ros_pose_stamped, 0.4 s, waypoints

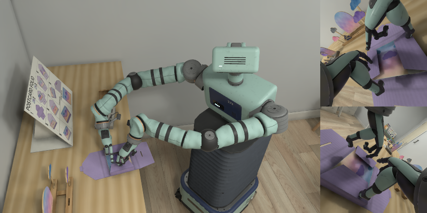R 659 -228 837, 6 11 -99, 50 86 13, 65, tips 14 -5 103, 20 108 94, 5 37 62. L 622 -146 830, -14 -1 -99, -99 -5 14, 39, tips 12 -4 96, 13 -75 97, 5 -36 63. Base. Camera 1108 555 1911, -52 -54 -67, -73 68 3
right_pose: {position: {x: 0.6595, y: -0.2280, z: 0.8368}, orientation: {x: 0.262, y: 0.963, z: 0.062, w: 0.015}}
right_gripper: {position: 0.0647}
right_thumb: {thumb_x: 0.0140, thumb_y: -0.0050, thumb_z: 0.1031}
right_index: {index_x: 0.0204, index_y: 0.1076, index_z: 0.0941}
right_middle: {middle_x: 0.0051, middle_y: 0.0370, middle_z: 0.0622}
left_pose: {position: {x: 0.6220, y: -0.1462, z: 0.8299}, orientation: {x: 0.725, y: -0.686, z: -0.048, w: 0.051}}
left_gripper: {position: 0.0385}
left_thumb: {thumb_x: 0.0125, thumb_y: -0.0043, thumb_z: 0.0963}
left_index: {index_x: 0.0126, index_y: -0.0745, index_z: 0.0973}
left_middle: {middle_x: 0.0052, middle_y: -0.0364, middle_z: 0.0629}
base: {forward: 0.0000, left: 0.0000, turn_left: 0.000}

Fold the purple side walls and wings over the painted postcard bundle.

right_pose: {position: {x: 0.6623, y: -0.2259, z: 0.8236}, orientation: {x: 0.262, y: 0.965, z: -0.025, w: -0.006}}
right_gripper: {position: 0.0644}
right_thumb: {thumb_x: 0.0137, thumb_y: -0.0053, thumb_z: 0.1032}
right_index: {index_x: 0.0207, index_y: 0.1100, index_z: 0.0920}
right_middle: {middle_x: 0.0051, middle_y: 0.0370, middle_z: 0.0621}
left_pose: {position: {x: 0.6214, y: -0.1456, z: 0.8309}, orientation: {x: 0.725, y: -0.686, z: -0.048, w: 0.051}}
left_gripper: {position: 0.0386}
left_thumb: {thumb_x: 0.0126, thumb_y: -0.0037, thumb_z: 0.0963}
left_index: {index_x: 0.0126, index_y: -0.0745, index_z: 0.0976}
left_middle: {middle_x: 0.0052, middle_y: -0.0364, middle_z: 0.0630}
base: {forward: 0.0000, left: -0.0001, turn_left: 0.000}
